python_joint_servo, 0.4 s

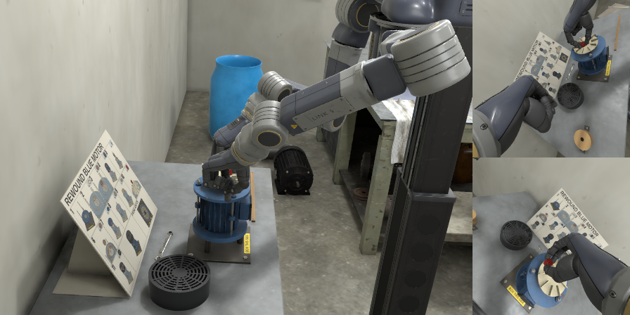R joints -15 12 -32 102 -11 -80 30, 410 50 268, 0 1 -100, 95 30 0, 9, tips 15 34 124, 24 58 125, 5 58 125, -10 43 56, -22 42 51. L joints 80 99 -123 106 123 -24 -47, 409 294 324, 0 0 -100, -71 71 -1, 0, tips 21 -44 80, 17 -48 125, 6 -44 74, -10 -40 66, -22 -39 59. Torso joints 820. Base. Camera 406 1308 898, -1 -90 -43, -100 -2 5
right.servo_j([-0.264, 0.218, -0.556, 1.777, -0.196, -1.393, 0.515])
right.gripper.move(0.009)
right.move_thumb(0.015, 0.034, 0.124)
right.move_index(0.024, 0.058, 0.125)
right.move_middle(0.005, 0.058, 0.125)
right.move_ring(-0.010, 0.043, 0.056)
right.move_little(-0.022, 0.042, 0.051)
left.servo_j([1.390, 1.734, -2.143, 1.856, 2.143, -0.420, -0.827])
left.gripper.move(0.000)
left.move_thumb(0.021, -0.044, 0.080)
left.move_index(0.017, -0.048, 0.125)
left.move_middle(0.006, -0.044, 0.074)
left.move_ring(-0.010, -0.040, 0.066)
left.move_little(-0.022, -0.039, 0.059)
torso.move(0.820)
base.move(0.000, 0.000, 0.000)

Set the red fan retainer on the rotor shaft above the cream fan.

right.servo_j([-0.136, 0.137, -0.474, 1.843, -0.155, -1.353, 0.346])
right.gripper.move(0.000)
right.move_thumb(0.016, 0.049, 0.118)
right.move_index(0.022, 0.050, 0.122)
right.move_middle(0.005, 0.049, 0.121)
left.servo_j([1.392, 1.732, -2.142, 1.854, 2.143, -0.422, -0.830])
left.move_thumb(0.021, -0.044, 0.081)
left.move_middle(0.006, -0.044, 0.075)
left.move_ring(-0.010, -0.040, 0.067)
left.move_little(-0.022, -0.039, 0.060)
